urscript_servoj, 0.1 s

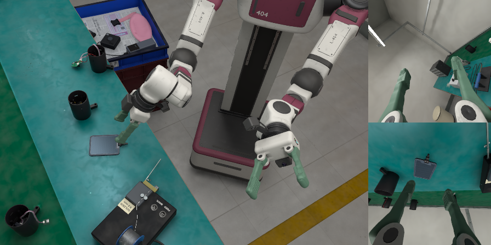R joints 43 14 80 -15 -108 67, 561 -368 117, 27 -47 -84, 92 37 8, 64. L joints 60 -9 47 -88 -24 -136, 733 36 341, 98 3 21, 16 -74 -66, 92. Torso joints 660. Camera 1068 -109 976, -56 -9 -83, -25 97 6
servoj([0.7540, 0.2514, 1.4038, -0.2586, -1.8774, 1.1664]) # right
rq_move(92) # right
servoj([1.0464, -0.1587, 0.8155, -1.5411, -0.4239, -2.3739]) # left
rq_move(20) # left
set_torso([0.660])

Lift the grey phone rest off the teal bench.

servoj([0.7655, 0.2571, 1.4090, -0.2539, -1.8940, 1.1616]) # right
servoj([1.0582, -0.1602, 0.8206, -1.5044, -0.4297, -2.4116]) # left
set_torso([0.634])
